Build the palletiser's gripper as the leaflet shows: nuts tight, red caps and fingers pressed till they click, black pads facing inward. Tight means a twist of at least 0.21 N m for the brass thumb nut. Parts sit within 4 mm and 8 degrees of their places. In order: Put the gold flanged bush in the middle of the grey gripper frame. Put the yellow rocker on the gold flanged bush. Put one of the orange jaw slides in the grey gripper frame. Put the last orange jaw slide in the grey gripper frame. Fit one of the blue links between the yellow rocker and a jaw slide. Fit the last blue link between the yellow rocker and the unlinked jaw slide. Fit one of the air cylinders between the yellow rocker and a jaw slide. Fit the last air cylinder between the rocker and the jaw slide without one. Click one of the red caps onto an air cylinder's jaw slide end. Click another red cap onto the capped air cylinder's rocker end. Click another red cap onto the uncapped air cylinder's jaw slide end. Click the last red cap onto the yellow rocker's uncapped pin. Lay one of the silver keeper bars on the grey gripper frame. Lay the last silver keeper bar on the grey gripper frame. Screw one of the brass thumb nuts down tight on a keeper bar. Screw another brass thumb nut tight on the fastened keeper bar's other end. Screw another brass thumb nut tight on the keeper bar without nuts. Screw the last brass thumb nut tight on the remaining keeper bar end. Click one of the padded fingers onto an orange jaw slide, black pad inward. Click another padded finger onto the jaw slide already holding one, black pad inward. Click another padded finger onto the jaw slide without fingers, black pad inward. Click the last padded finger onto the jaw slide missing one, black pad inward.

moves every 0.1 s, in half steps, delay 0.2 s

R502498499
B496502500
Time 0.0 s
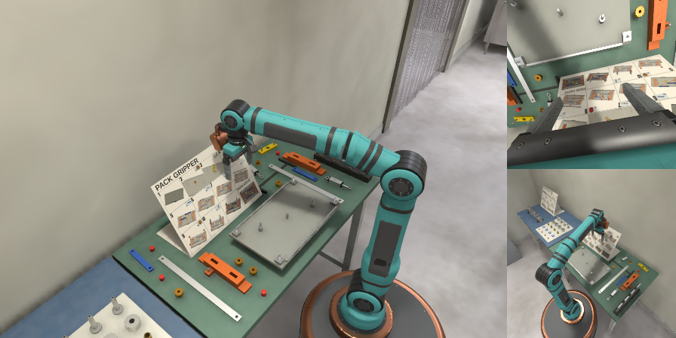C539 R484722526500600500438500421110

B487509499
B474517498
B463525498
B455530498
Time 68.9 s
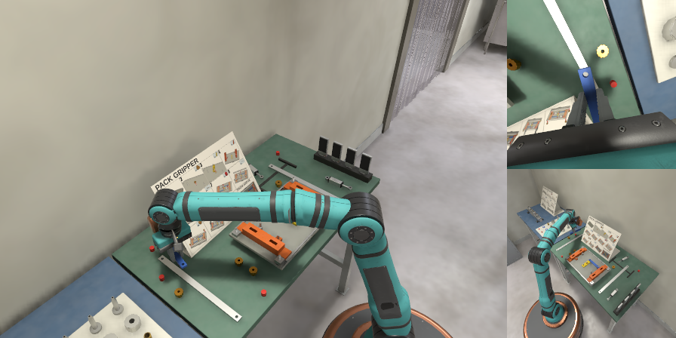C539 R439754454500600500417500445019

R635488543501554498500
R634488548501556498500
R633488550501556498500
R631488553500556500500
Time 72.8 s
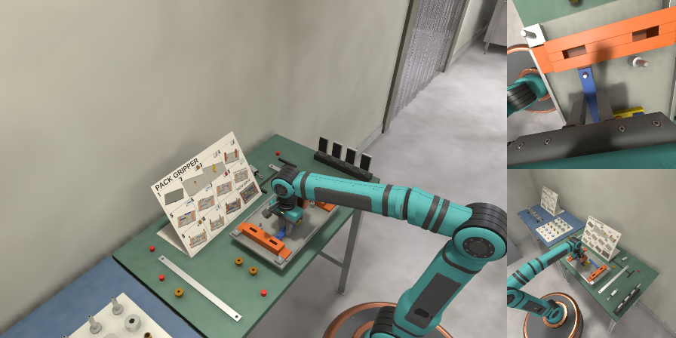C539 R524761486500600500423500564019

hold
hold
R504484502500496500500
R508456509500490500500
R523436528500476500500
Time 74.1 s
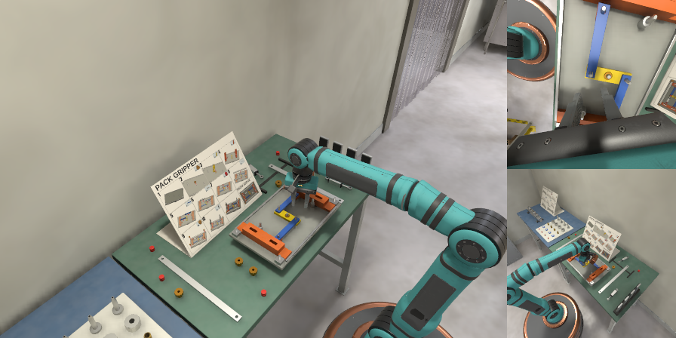C539 R542748511500600499401500517034

R588500619502438500500
R590498619502438498503
R588500618502438498500
R587500618502438499500
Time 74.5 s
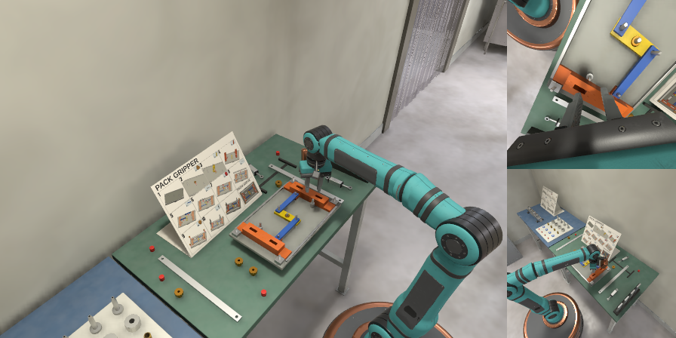C539 R556748531499600499402499481036

R587502616503438499500
R587512615503440499500
R586526614503442499500
R578552603501446498500
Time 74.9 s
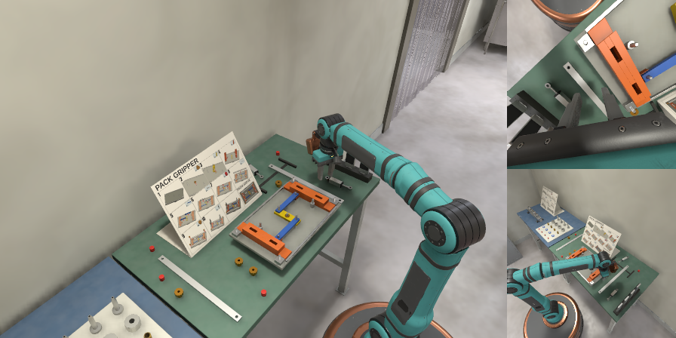C539 R571748550499600499415499448037

R565582585501454498500
R546600562501466499500
R527600535
R513578515502492499500
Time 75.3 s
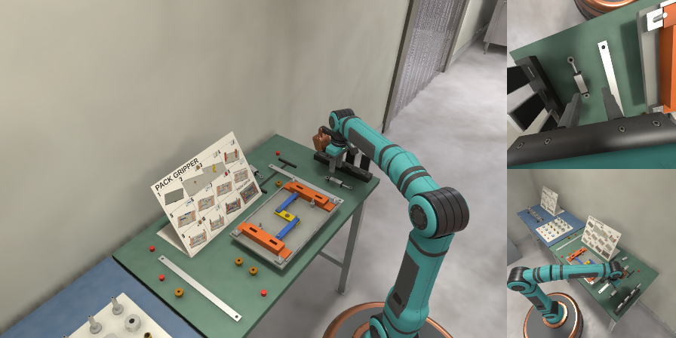C539 R583758567500600500434499425037

R505548503
R502520499
hold
R500500497
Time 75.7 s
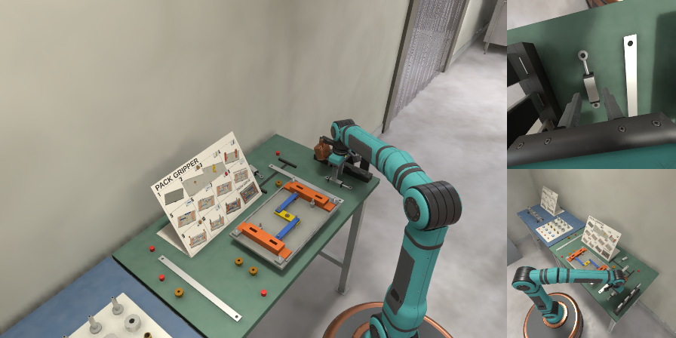C539 R585770570500600500439500421037

hold
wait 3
R499496496
hold
hold
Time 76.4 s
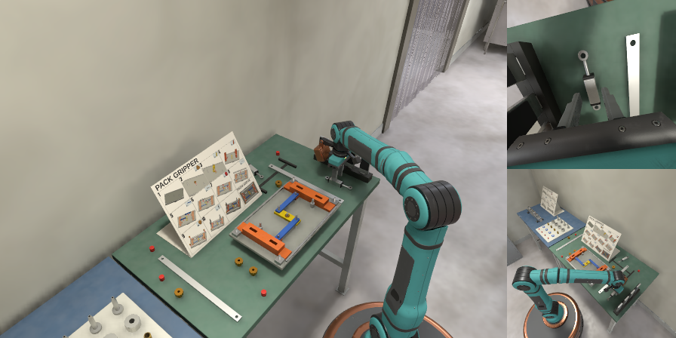C539 R585771570500600500438500421037

hold
hold
R499518498
R497538500500498500500
R497546500
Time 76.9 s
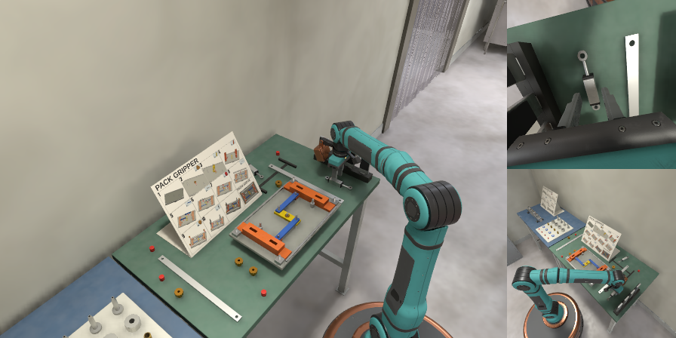C539 R585771570500600500438500421037

R499538498
R500522497
R500508497501500502493
hold
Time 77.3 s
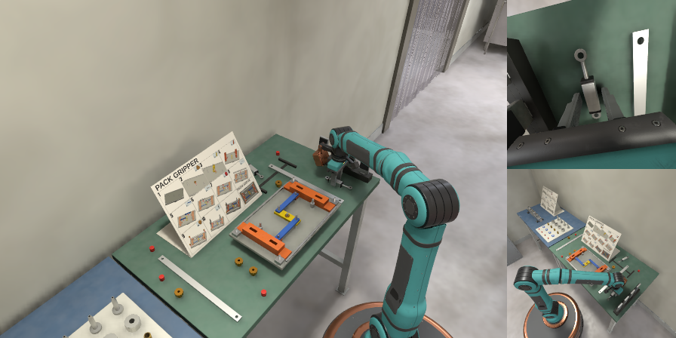C539 R585778570500600500439500421037

hold
hold
R500498497500500500478
hold
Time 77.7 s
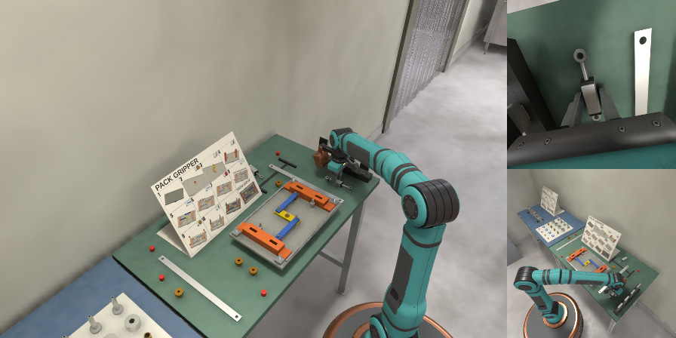C539 R585779571500600500439500421030

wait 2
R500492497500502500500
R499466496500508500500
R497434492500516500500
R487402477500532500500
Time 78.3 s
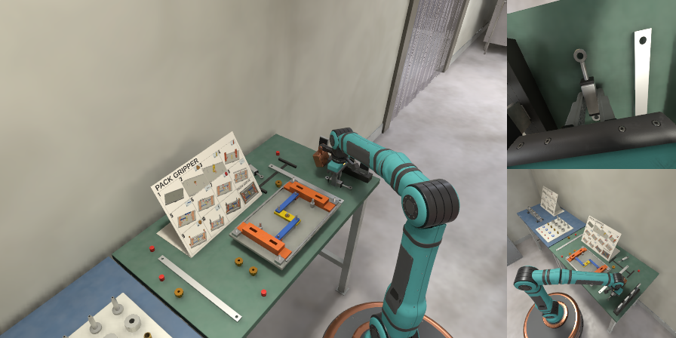C539 R585779570500600500439500421021

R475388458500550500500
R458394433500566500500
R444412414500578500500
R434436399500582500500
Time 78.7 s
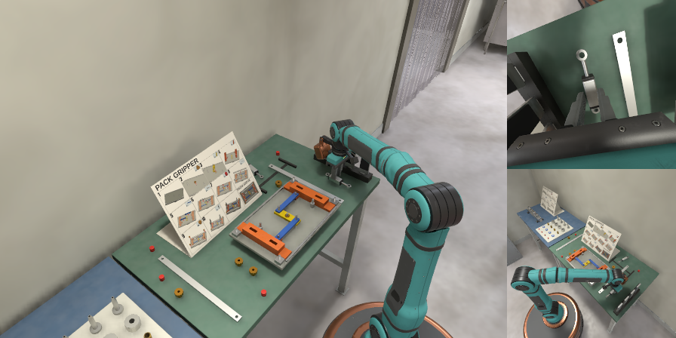C539 R582763566500600500424500435016

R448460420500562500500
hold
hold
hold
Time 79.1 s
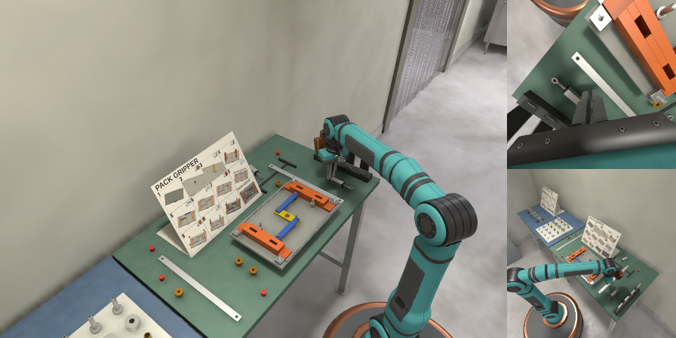C539 R573753552500600501404500471007

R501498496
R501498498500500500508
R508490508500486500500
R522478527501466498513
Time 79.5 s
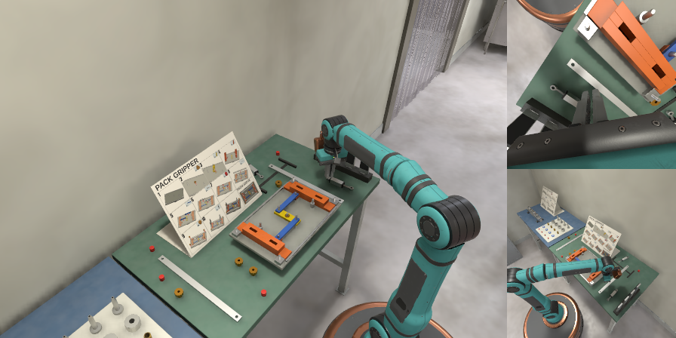C539 R572753551500600500404500474007

R540486549501444498500
R557514568501428498509
R561554578501424498500
R560580575502428497500
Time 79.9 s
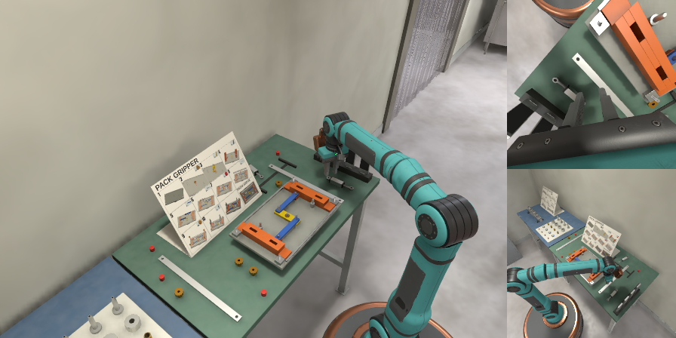C539 R576751557501600500411501454036

R548590556501444496500
R529584533500464497500
R515564513
R505536503
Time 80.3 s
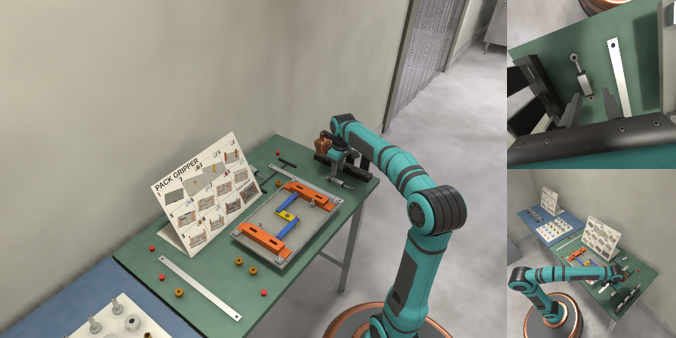C539 R585764569502600501435502424037

R503516500503498500500
hold
hold
hold
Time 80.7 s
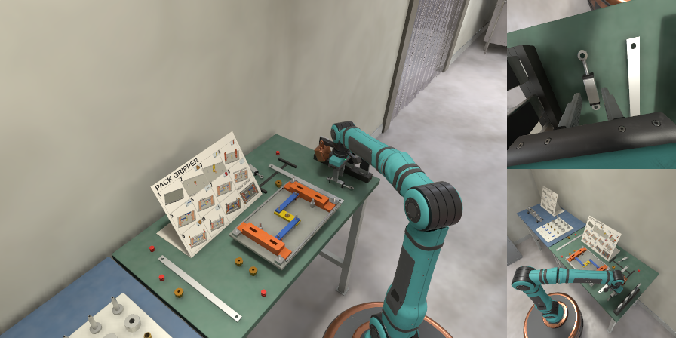C539 R586771570502600501439502421037

R500518497500500500500
R498536497
R498544497498500501500
R499538496
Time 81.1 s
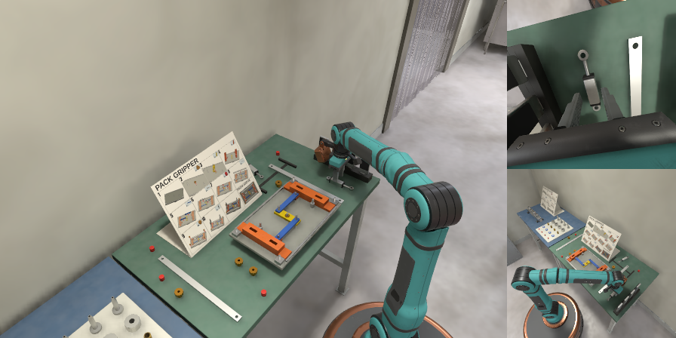C539 R586774570502600501439502421037

R500522497
R500508497500500500494
R500500497
hold
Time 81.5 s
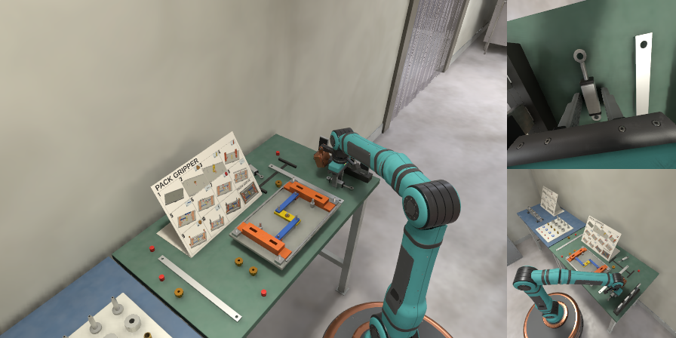C539 R586779570501600501439501421033

hold
R500498497500500500478
hold
hold
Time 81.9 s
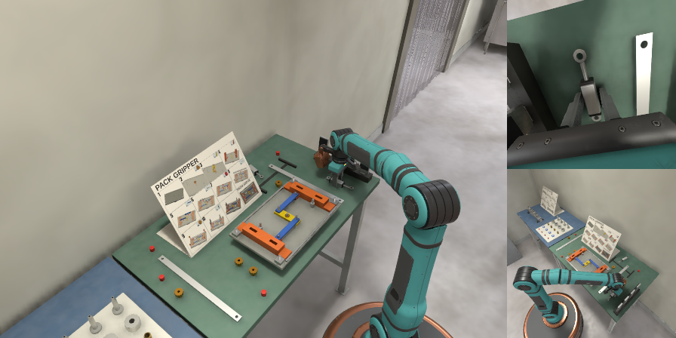C539 R586779570501600500439501421021

hold
R500492497
R499466496500506500500
R497434492500516500500
R487402477500534500500
R474388459500550500500
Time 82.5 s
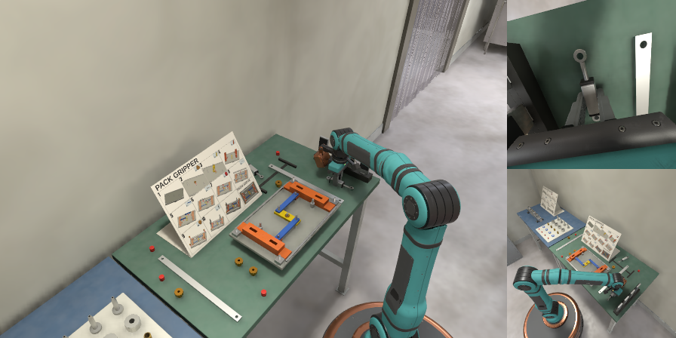C539 R586777570501600500438501422021

R456394434500566500500
R441408414500576500500
R431432399500582500500
R424452389500584500500
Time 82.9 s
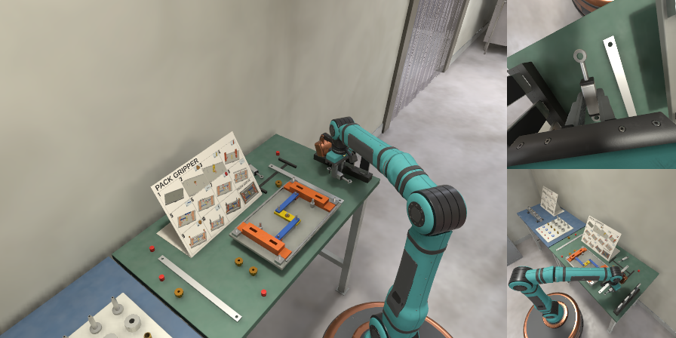C539 R581760563501600500417501444021

R422470384499584502500
R421480382499584502500
R421484381500584502500
R420486382500582502500
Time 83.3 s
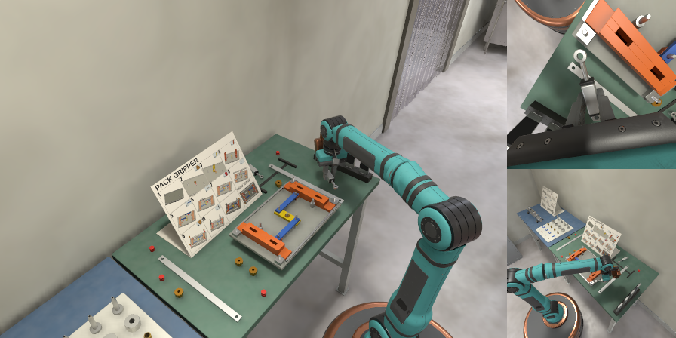C539 R569752545501600500401501489021

R419490382500582502500
R420494383500580502500
R431502398501570502500
R445510418499556503500
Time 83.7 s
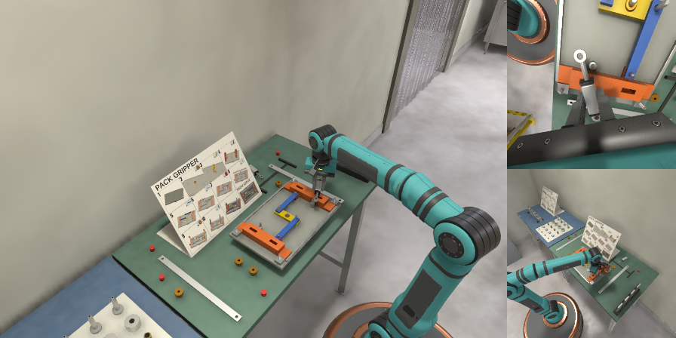C539 R555750525501600500407501536021

R466514450498534501500
R483510475
R495506491498506501500
hold
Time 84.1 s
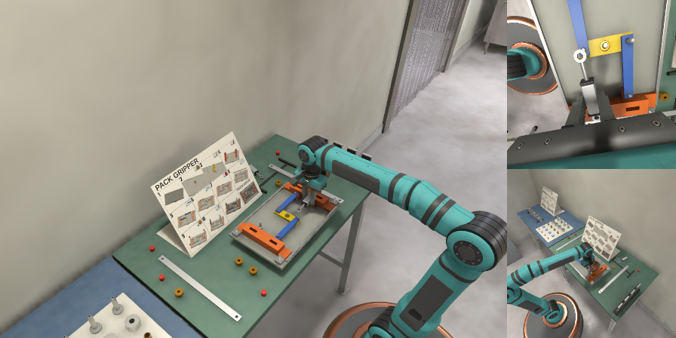C539 R546751513500600500422500563021

hold
hold
hold
hold
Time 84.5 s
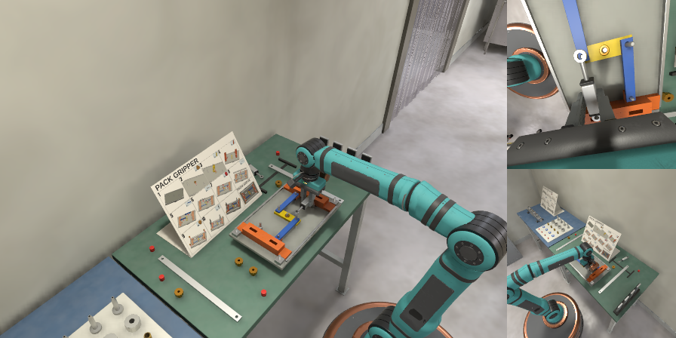C539 R546752512500600500423500564021

hold
R503498500
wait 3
R502500499
R502504499
R502510499
R502514499
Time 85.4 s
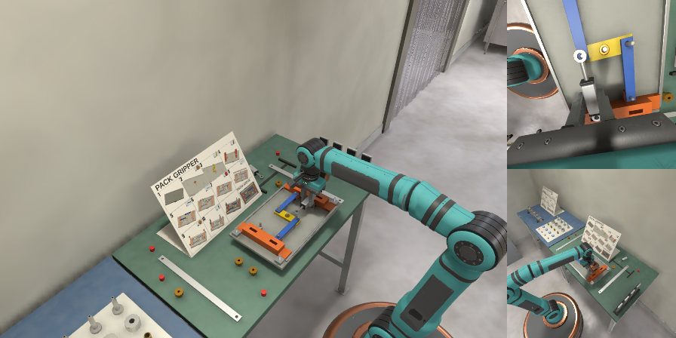C539 R546752513500600500423500564021

R502520499
R500526497
R500530497
R500528497
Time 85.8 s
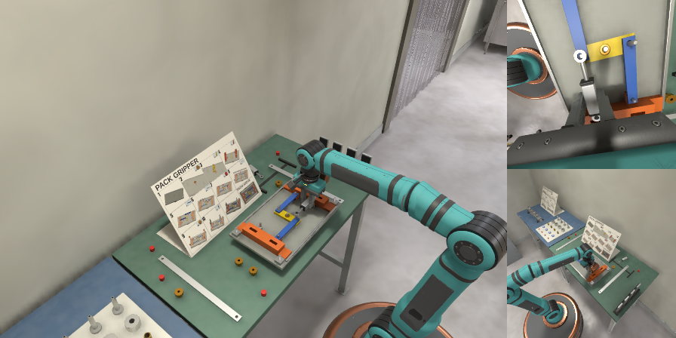C539 R546755513500600500423500564021

R500518497
hold
hold
hold
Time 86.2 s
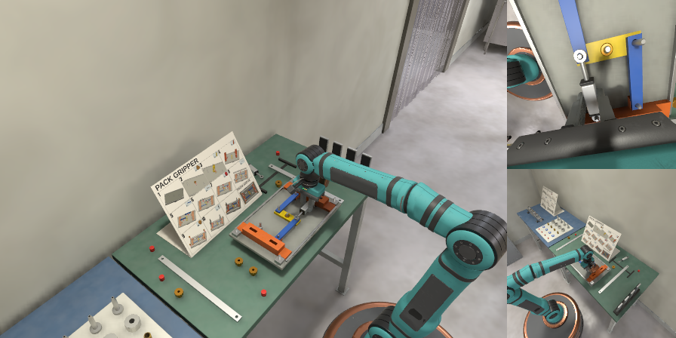C539 R546760512500600500423500564021

R502498499500500500514
hold
hold
hold
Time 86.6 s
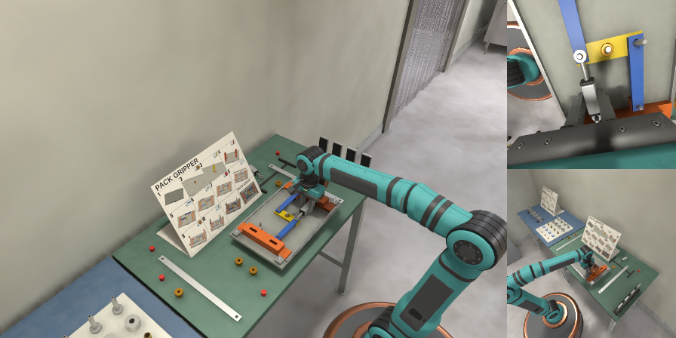C539 R546760512500600500423500564035

R502494499
R502474499
R498450501500498500500
R490432516500494500500
R475432536500486500500
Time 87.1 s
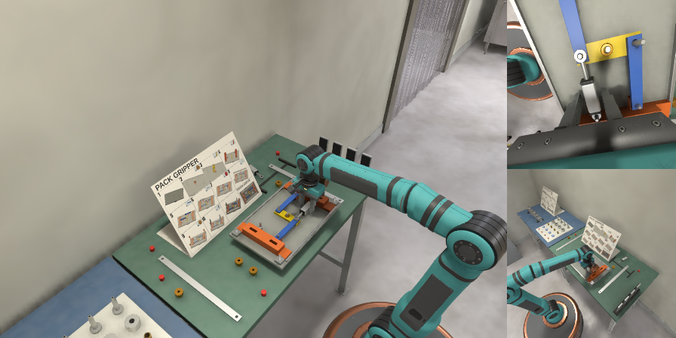C539 R546757512500600500423500564035

R457458568500470500500
R440486595500454500500
R429508614500444500500
R424518621500440500503
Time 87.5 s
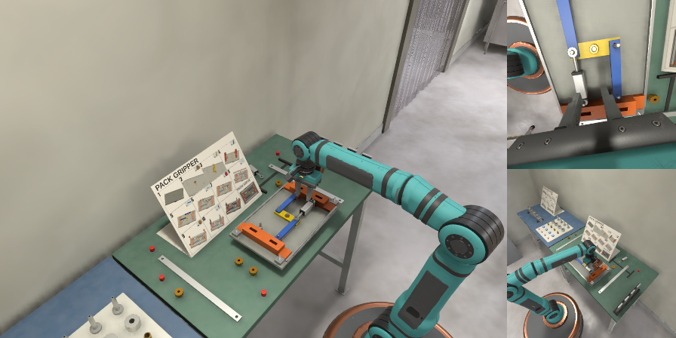C539 R540749522500600500414500552035

R426518621500440500500
R424518620501438502500
R424518620502438501500
R424518621502438502500
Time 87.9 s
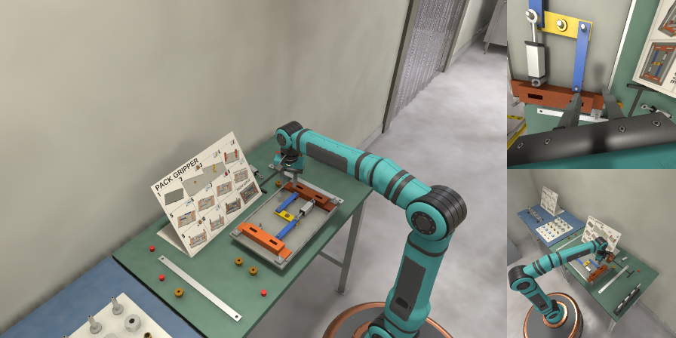C539 R527752542501600499402501519038

R424520622502438500500
R423520621500440500500
R424522620500440502500
R424524619502440502500
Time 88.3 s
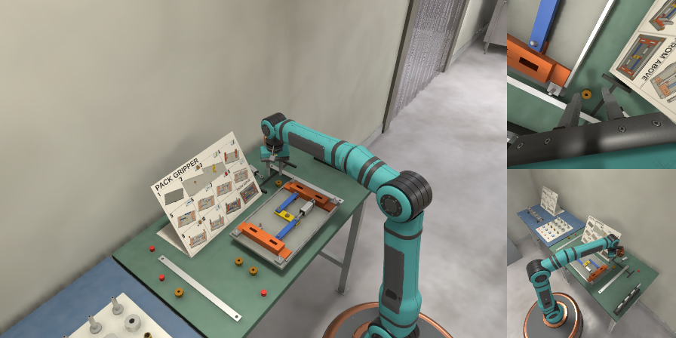C539 R514755563501600500401501483038

R428536615501440502500
R431548607502444501500
R447564581500458500500
R465568554500472500500
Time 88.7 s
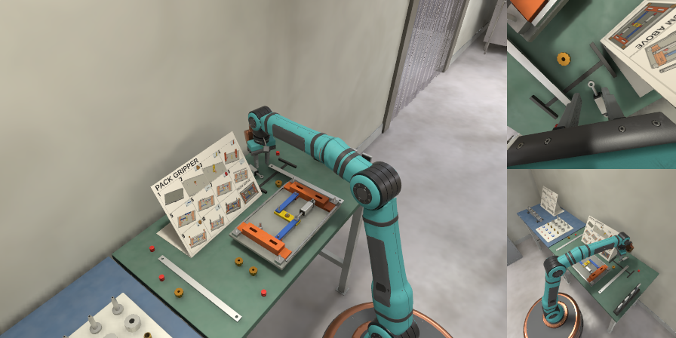C539 R502761583500600500413500450038

R483550525502486501500
R494526508
hold
hold
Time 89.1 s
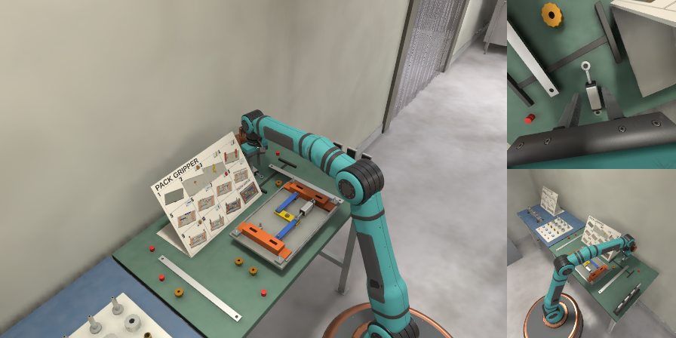C539 R497771590500600500420500440038

hold
R500518497
R498538499
R498546499
R500540497
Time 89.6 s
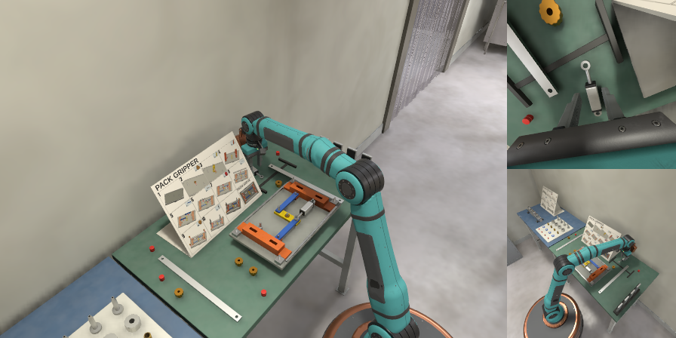C539 R497772590500600500420500440038

hold
R501508496500500500492
hold
hold
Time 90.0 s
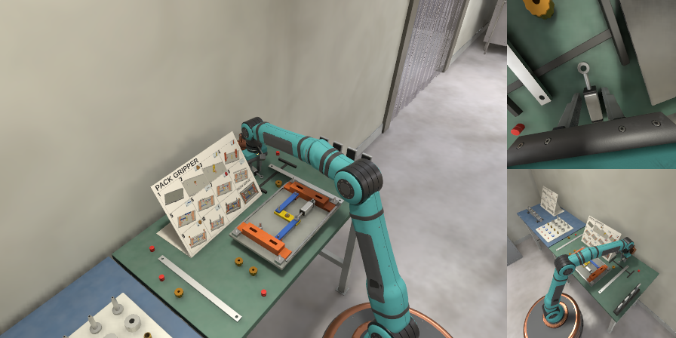C539 R497779590500600500420500440038

hold
R501496498500500500479
hold
hold
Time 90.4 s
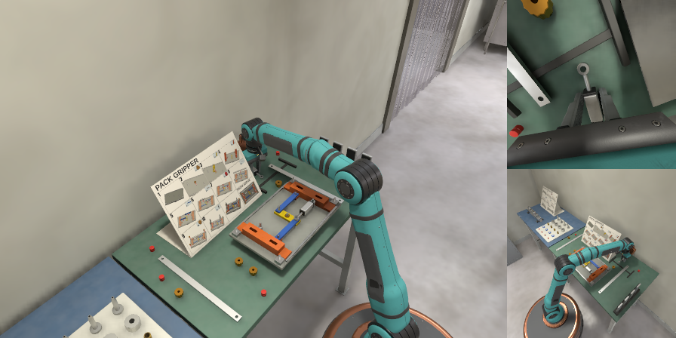C539 R497779590500600500420500440022

hold
R500492497
R500466497
R502434497
R509398492
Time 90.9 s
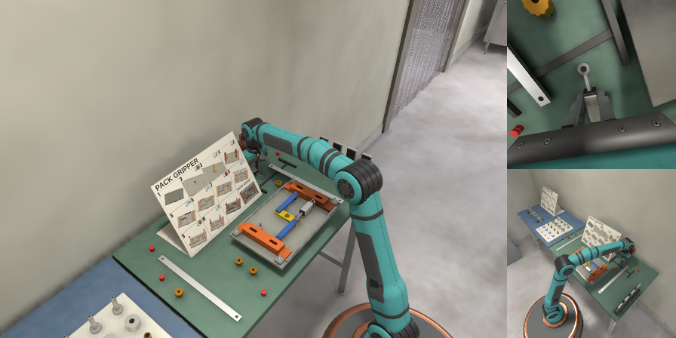C539 R497779590500600500420500440022

R518376483
R534372468
R551382453
R571412436
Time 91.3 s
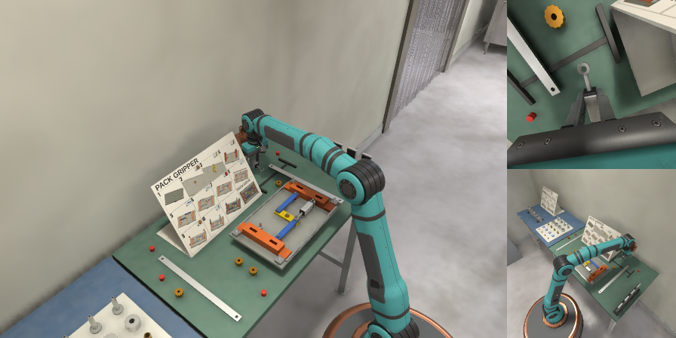C539 R498763589500600500420500440022

R584442418500496500500
R586470400500484500500
R577486385500468500500
R555494373500448500500
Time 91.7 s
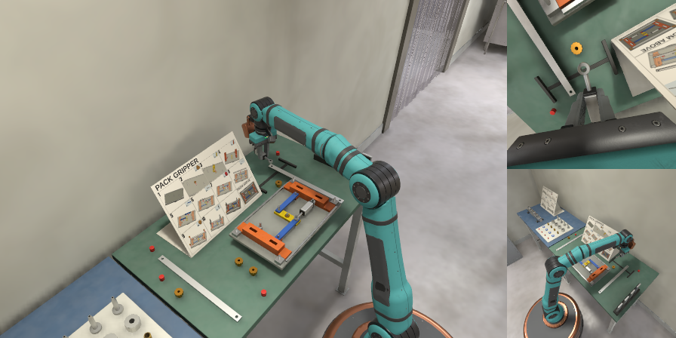C539 R510749578500600500421500439022

R536496366500430500500
R518496360499416499500
R503496358500406500500
R491496359500398500500
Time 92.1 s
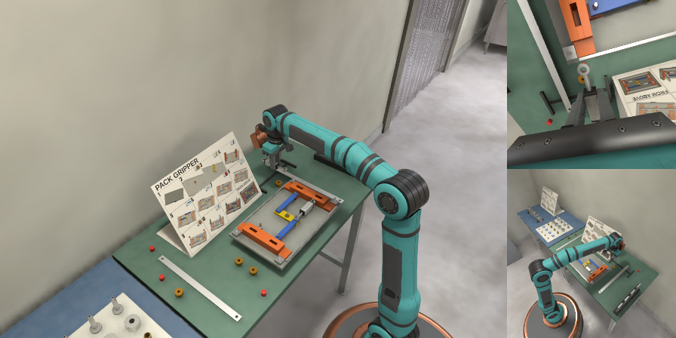C539 R519748557500600500443500418022

R482496360498394501500
R477498361498392500500
R476498364498390500500
R475502364498390500500
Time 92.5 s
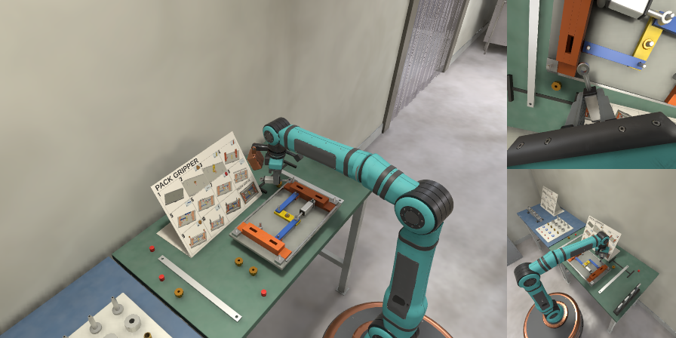C539 R518748534500600501499501400022

R475506367498392500500
R480514386498408499500
R484520411497428501500
R490518446497456500500
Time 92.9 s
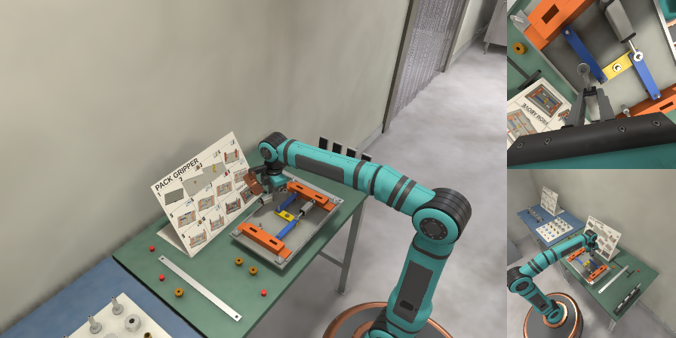C539 R514749512500600501558500419022

R494512472499478501500
hold
R500498497
hold
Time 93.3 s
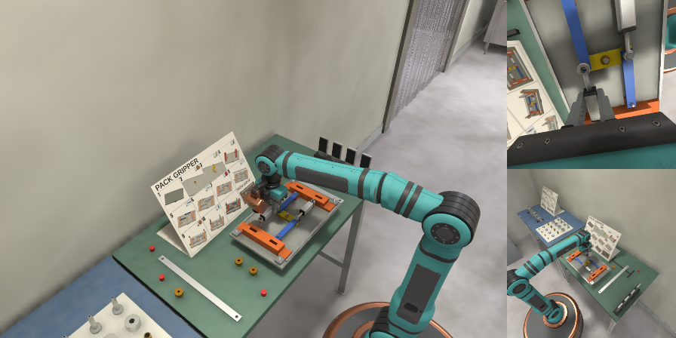C539 R512752502500600500577500436022

hold
R500500500
R502504499
R502510499500498500500
R503516500
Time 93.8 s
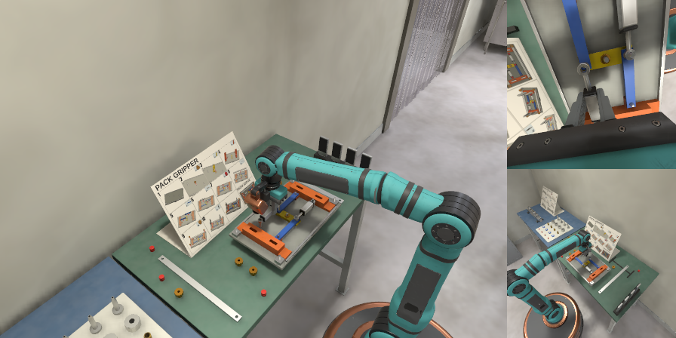C539 R512753502500600500577500436022

R503522500
R503526500
R503530500
R503528500
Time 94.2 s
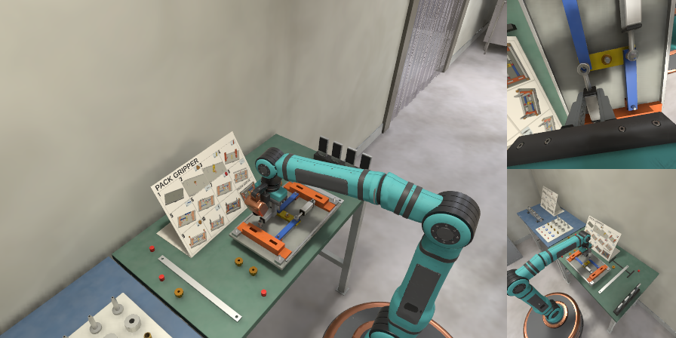C539 R512756502500600500578500437022

R503520500
hold
hold
hold
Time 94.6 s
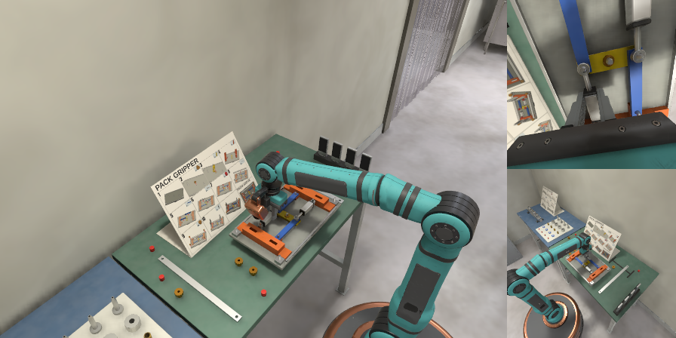C539 R512760502499600499578500437022

hold
R503504500503500497514
hold
hold
hold
